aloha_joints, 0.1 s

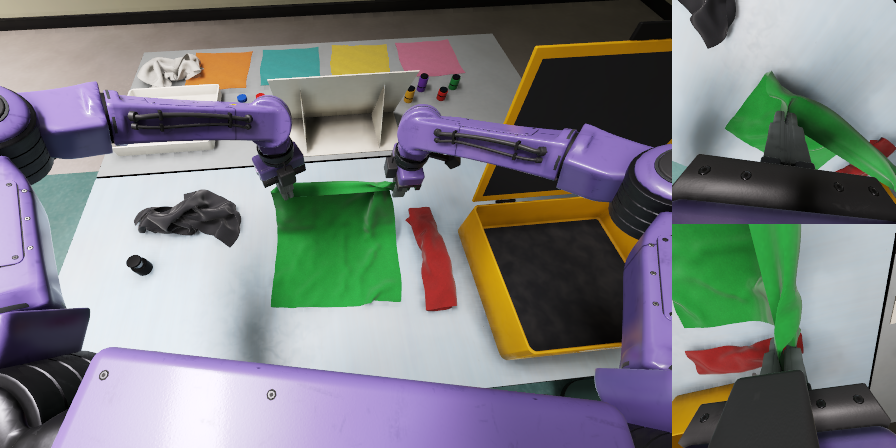R joints 95 25 66 83 -64 -78 -22, 564 -102 179, 8 1 -100, 98 18 8, 7. L joints 107 36 56 97 -57 -77 -68, 515 164 203, 0 0 -100, 58 -82 0, 2. Torso joints 813. Base. Head 6 60. Camera 116 6 771, 49 5 -87, 10 -100 0
[1.865, 0.630, 0.984, 1.698, -0.991, -1.349, -1.191, 0.02, 1.665, 0.442, 1.152, 1.448, -1.112, -1.359, -0.380, 0.07, 0.813, 0.000, 0.000, 0.000, 0.100, 1.051]

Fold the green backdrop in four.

[1.876, 0.692, 0.982, 1.817, -1.047, -1.347, -1.252, 0.01, 1.696, 0.512, 1.122, 1.626, -1.228, -1.296, -0.260, 0.00, 0.812, 0.000, 0.000, 0.000, 0.100, 1.048]
